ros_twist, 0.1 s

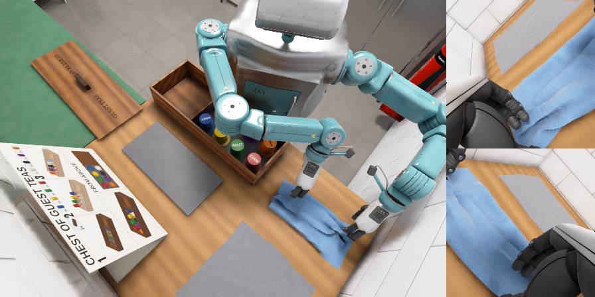R 464 163 43, -1 0 -100, 97 -26 -1, 35, tips 15 21 125, 21 71 126, 4 73 126. L 543 338 44, 0 0 -100, -91 42 0, 36, tips 15 -21 125, 21 -72 126, 4 -72 125. Base. Camera 775 -49 844, -43 -8 -90, -25 97 3

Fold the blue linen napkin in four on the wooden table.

right_twist: {linear: {x: -0.005, y: -0.003, z: -0.012}, angular: {x: 0.00, y: 0.00, z: 0.00}}
right_gripper: {position: 0.027}
right_thumb: {thumb_x: 0.000, thumb_y: 0.013, thumb_z: 0.000}
right_index: {index_x: 0.000, index_y: -0.015, index_z: 0.000}
right_middle: {middle_x: 0.000, middle_y: -0.015, middle_z: 0.000}
left_twist: {linear: {x: 0.000, y: 0.000, z: 0.000}, angular: {x: 0.00, y: 0.00, z: 0.00}}
left_gripper: {position: 0.026}
left_thumb: {thumb_x: 0.000, thumb_y: -0.029, thumb_z: 0.000}
left_index: {index_x: 0.000, index_y: 0.018, index_z: 0.000}
left_middle: {middle_x: 0.000, middle_y: 0.015, middle_z: 0.000}
cmd_vel: {linear: {x: 0.000, y: 0.000}, angular: {z: 0.00}}
